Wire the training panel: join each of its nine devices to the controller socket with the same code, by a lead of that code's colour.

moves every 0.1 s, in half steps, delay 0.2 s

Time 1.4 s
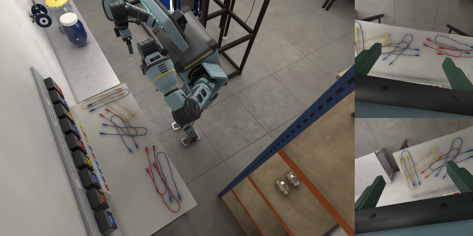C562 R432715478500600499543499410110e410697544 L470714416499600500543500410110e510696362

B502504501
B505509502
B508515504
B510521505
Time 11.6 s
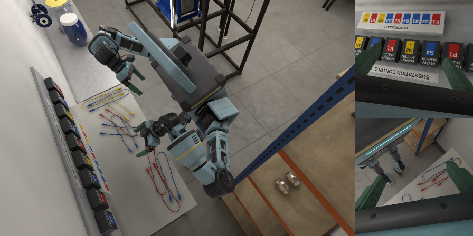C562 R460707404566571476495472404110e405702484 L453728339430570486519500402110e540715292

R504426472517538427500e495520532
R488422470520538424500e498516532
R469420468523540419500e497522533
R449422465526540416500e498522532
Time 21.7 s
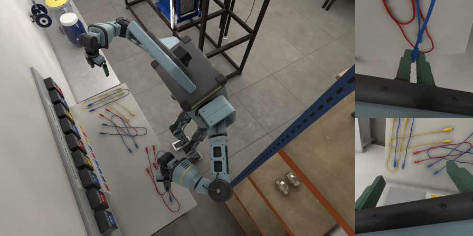C562 R384749464497600495583500444110e416726531 L482813304497587450600500494011e545747290

L375466561502566501500
L374470559502566501500
L371474556502568501500e427482518
L370480548500564503500e429482522
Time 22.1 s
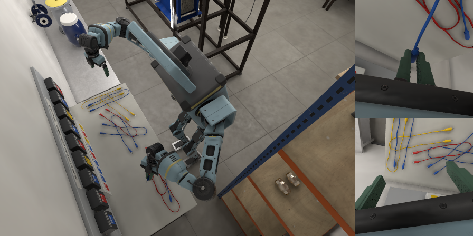C562 R384750464497600495583500444110e415726531 L455804317474587457585500448011e527745292

L376496527500546503500e433494526
L387510504502526501500e435504530
L405520481
L425522466
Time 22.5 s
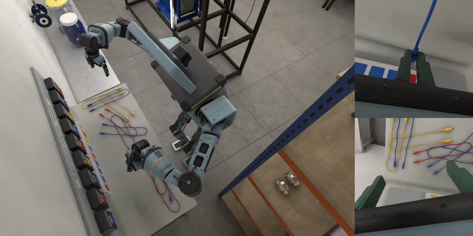C562 R384750464497600495583500444110e415726531 L431800327459587471557500418011e512742297

L448514466
L469508475
L486504486
hold
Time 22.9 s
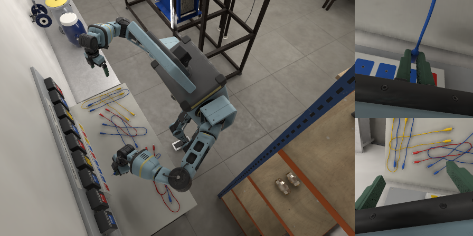C562 R384750464497600495583500444110e415726531 L412803323457587475551500414011e502744302

hold
hold
hold
L501500498
L502502497
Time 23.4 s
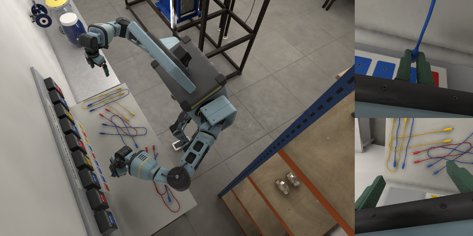C562 R384750464497600495583500444110e415726531 L409803321457587475551500414011e501745302

hold
hold
hold
L492490497
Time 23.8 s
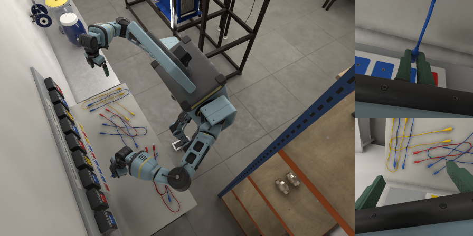C562 R384750464497600495583500444110e415726531 L409804320457587475551500414011e502745302

L485482496
L481478492
L482484491
L480492489
L482498491e489492507
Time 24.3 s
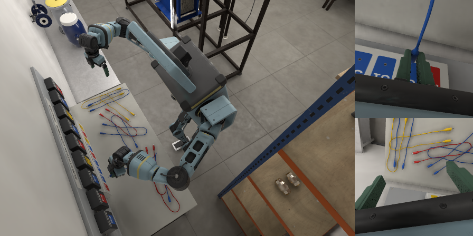C562 R384750464497600495583500444110e415726531 L407801319457587475551500414011e500743303

L483500489
L485500490
L491502495
L496500499
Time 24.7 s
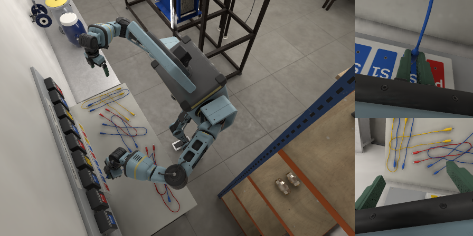C562 R384750464497600495583500444110e416726531 L403799317457587474551500414011e498742305

hold
hold
L489500494
L482500491
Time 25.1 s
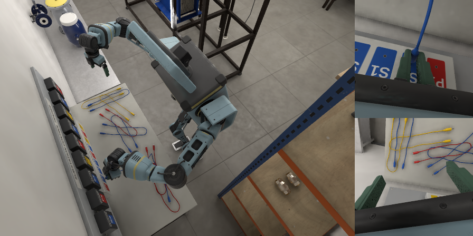C562 R384750464497600495583500444110e415726531 L402800316457587474552500414011e497742305

L479500488
L477502487
L480500489
hold
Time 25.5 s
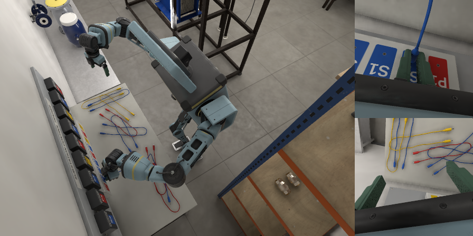C562 R384749464497600495583500444110e416726531 L400800315459588475552500414011e496743306

hold
L489500494
L496500499498500506513
hold
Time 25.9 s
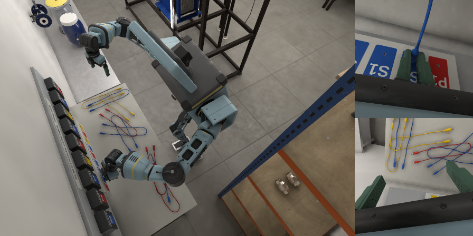C562 R385749464497600495583500444110e416726531 L400800315459588475551500414011e495743307

L497500500
hold
hold
L504494501
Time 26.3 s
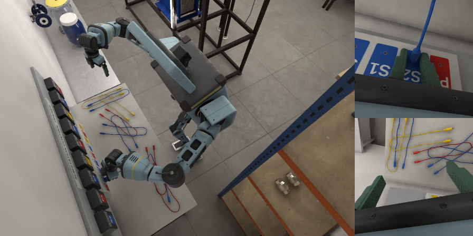C562 R384750464497600495583500444110e415726531 L399800315457587475551500414024e496743306

L509484505
L521468512
L537460521
L562462534e538474474
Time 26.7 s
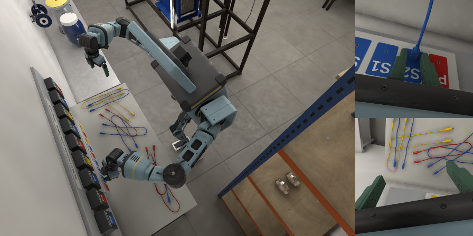C562 R384750464497600495583500444110e415726531 L401797316457587475551500414024e497742306

L587472541500498500482e550476469
L608490527498482499500e556488468
L621514502498460499500e556504471
L625530477500442500500e557514474
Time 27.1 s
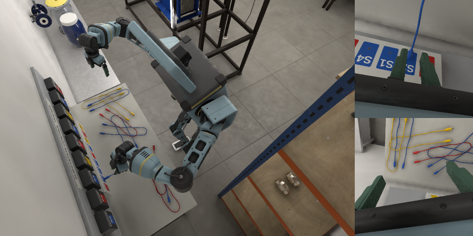C562 R384750464497600495583500444110e416726531 L413790322457586474552500414023e504737300

L625540459500432500500e556522478
L623550445498426499500e555526482
L621554438498424499500e558528485
L618558435498424499500e558530488
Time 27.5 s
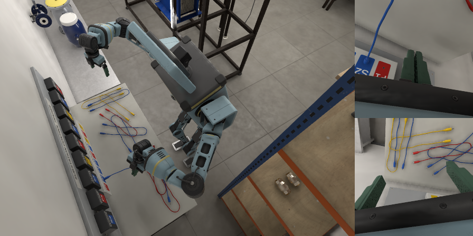C562 R384750464497600495583500444110e415726531 L442797318471586458583501445002e517740294

L614562437498426499500e556530491
L608566441498428499500e556528494
L603568444498432499522e554526497
L584564455498450499500
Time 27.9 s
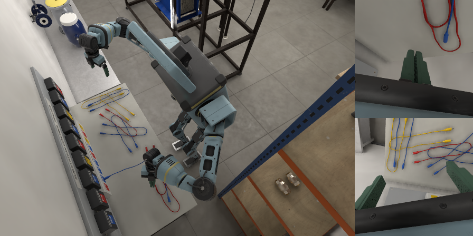C562 R384750464497600495583500444110e415726531 L464808306494586449600501490002e529746291

L563558466498472499500
L540542478498488499500
L523528487500496500500
L509514495
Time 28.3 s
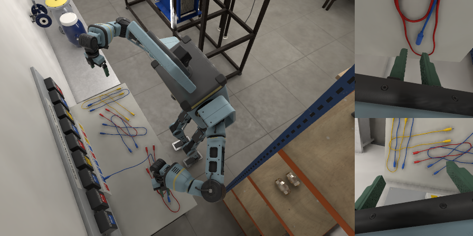C562 R384750464497600495583500444110e416726531 L482821296514585450596500527024e540751291

hold
hold
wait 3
L497498500
hold
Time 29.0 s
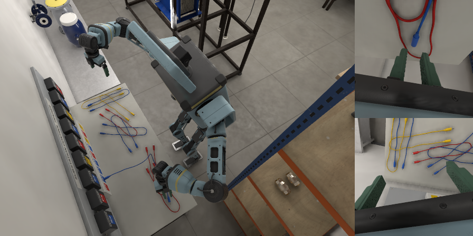C562 R384750464497600495583500444110e416726531 L486825294515585450596500529024e543752291

hold
hold
L500506500
L501514498
L502524494500498500500
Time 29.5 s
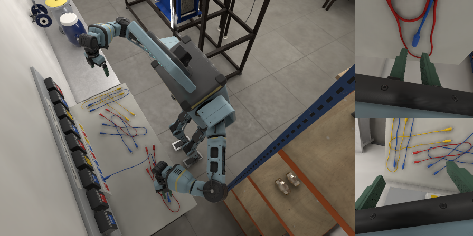C562 R384750464497600495583500444110e416726531 L485825294515585450596500529024e542752291

L502528494
L501530496501498498500
L500530497
L500524497
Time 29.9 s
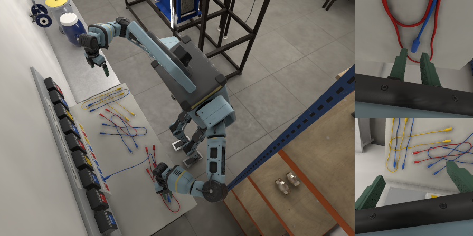C562 R384750464497600495583500444110e416726531 L486830293515585450595500530024e542754291

L503518500
hold
L500502500
hold
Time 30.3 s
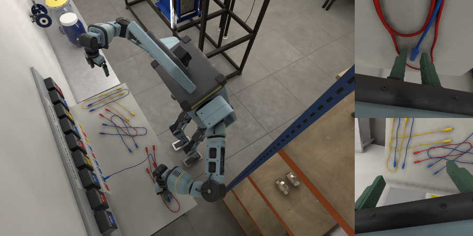C562 R384750464497600495583500444110e416726531 L486835293516585450595500530024e541756292

L500500500500500500476
L500500500
hold
hold
hold
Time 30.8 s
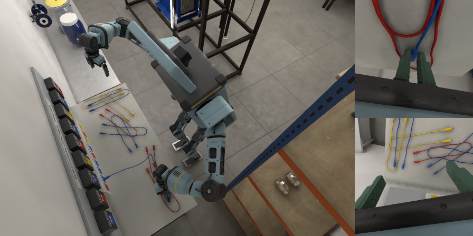C562 R384750464497600495583500444110e416726531 L486835293516585450595500530012e541756292

hold
L500486500e498488496
L498470499
L494442495500508500500
L489416494500518500500
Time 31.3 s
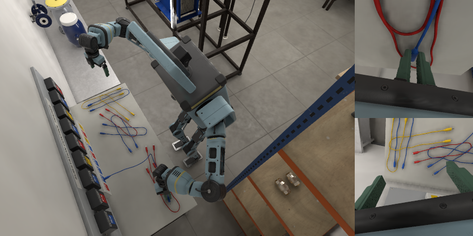C562 R384750464497600495583500444110e415726531 L486833293516585450595500530011e541755292

L480394487497538500500
L471382482497558500500e549444493
L463378479498568499500e554442497
L458376479500570500500e556448501
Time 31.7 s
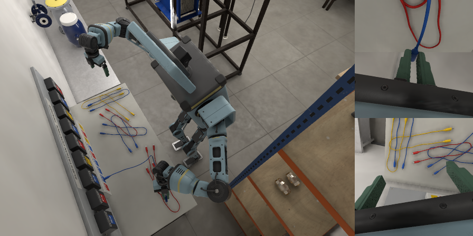C562 R384750464497600495583500444110e415726531 L483817291508585448599500515011e546748290

L453378475499570502500e550458504
L451382474499570502500e545466505
L447382473497570500500e532470505
L444384474497570500500
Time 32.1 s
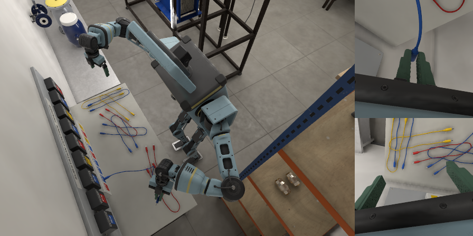C562 R384750464497600495583500444110e415726531 L473788286478585451591500459011e557737290

L440394470499566502500
L436416467499558502500
L430446462499536502500
L428480458499516502500
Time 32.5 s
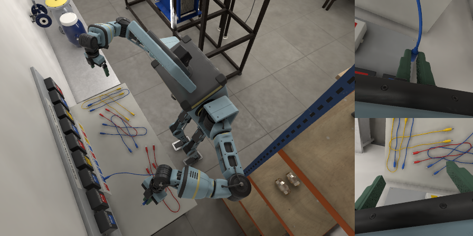C562 R384750464497600495583500444110e416726531 L461764280457584467561500421011e561731291

L428506458e440492496
L436514462
L451512471
L469508481
